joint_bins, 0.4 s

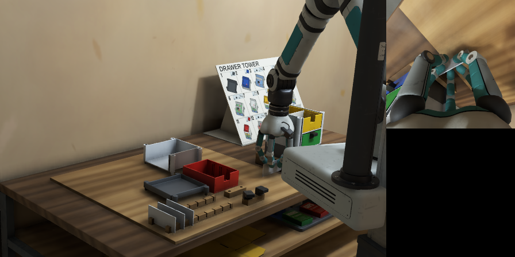R joints 2 38 106 0 36 -26, 576 -14 850, 0 0 -100, 91 42 0, 25, tips 0 -20 147, 20 -6 146, 12 17 147, -12 16 146, -19 -6 147. Torso joints 685. Base. Camera -932 890 1447, 89 -37 -28, -37 -93 5

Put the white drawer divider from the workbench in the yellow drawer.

128 128 128 128 128 128 30 128 128 128 124 129 128 126 125 128 130 125 128 132 129 128 128 128 128 128
